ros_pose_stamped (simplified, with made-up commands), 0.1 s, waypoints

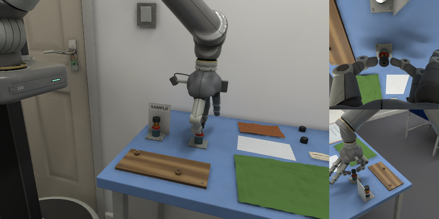R 639 168 57, 0 0 -100, 2 100 0, 30, tips 0 -27 158, 30 125 157, 0 26 161, -30 125 157. Camera 745 -451 326, -32 89 -33, 93 35 4
pose: {position: {x: 0.6392, y: 0.1681, z: 0.0565}, orientation: {x: 0.009, y: 1.000, z: 0.002, w: 0.002}}
gripper: {position: 0.0296}
thumb: {thumb_x: 0.0000, thumb_y: -0.0274, thumb_z: 0.1577}
index: {index_x: 0.0303, index_y: 0.1250, index_z: 0.1567}
middle: {middle_x: 0.0000, middle_y: 0.0255, middle_z: 0.1606}
ring: {ring_x: -0.0303, ring_y: 0.1246, ring_z: 0.1567}

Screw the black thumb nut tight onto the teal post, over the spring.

pose: {position: {x: 0.6388, y: 0.1680, z: 0.0564}, orientation: {x: -0.269, y: 0.963, z: 0.002, w: 0.002}}
gripper: {position: 0.0196}
thumb: {thumb_x: 0.0000, thumb_y: -0.0224, thumb_z: 0.1577}
index: {index_x: 0.0303, index_y: 0.1238, index_z: 0.1577}
middle: {middle_x: 0.0000, middle_y: 0.0195, middle_z: 0.1596}
ring: {ring_x: -0.0303, ring_y: 0.1233, ring_z: 0.1583}
